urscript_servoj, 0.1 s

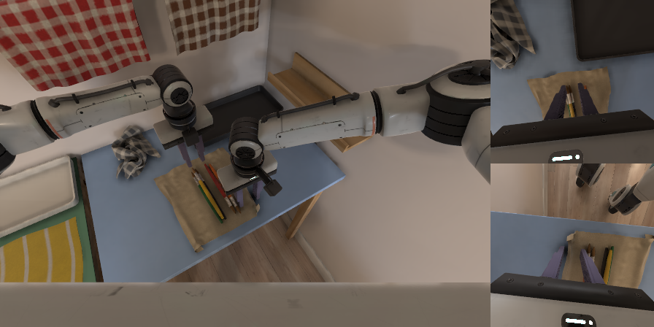R joints 82 10 -112 91 80 -69 58, 403 -8 14, 1 -2 -100, -45 89 -3, 40. L joints 71 29 -85 85 71 -84 -93, 508 148 53, 4 3 -100, 52 -86 0, 30. Torso joints 376. Base. Head 0 56. Camera 141 0 572, 56 0 -83, 0 -100 0
servoj([1.4336, 0.1719, -1.9484, 1.5959, 1.3965, -1.1967, 1.0204]) # right
rq_move(175) # right
servoj([1.2342, 0.5127, -1.4874, 1.4855, 1.2348, -1.4650, -1.6184]) # left
rq_move(196) # left
set_torso([0.376])
set_base([0.000, 0.000, 0.0000])
set_head([0.0004, 0.9758])

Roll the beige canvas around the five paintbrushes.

servoj([1.2373, 0.4240, -1.4860, 1.3921, 1.2301, -1.4645, -1.6295]) # left
rq_move(190) # left
set_base([0.000, 0.000, -0.0003])
